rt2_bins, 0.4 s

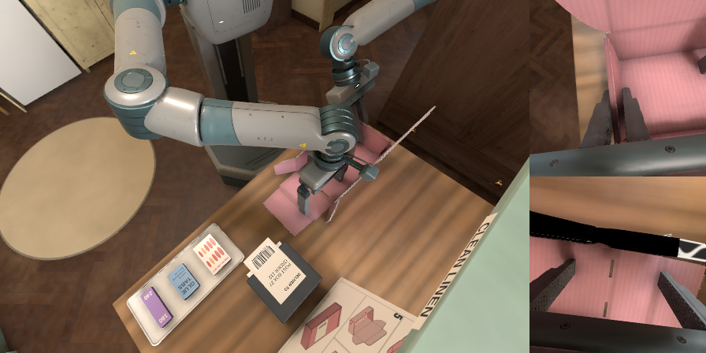R 710 -87 16, 7 1 -100, 21 -98 0, 126. L 628 115 32, 56 11 -82, 20 -98 1, 15. Base. Camera 870 -313 633, -41 18 -89, 51 86 -6

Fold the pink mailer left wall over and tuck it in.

0 128 128 128 128 128 128 4 128 128 127 129 129 128 241 128 128 128
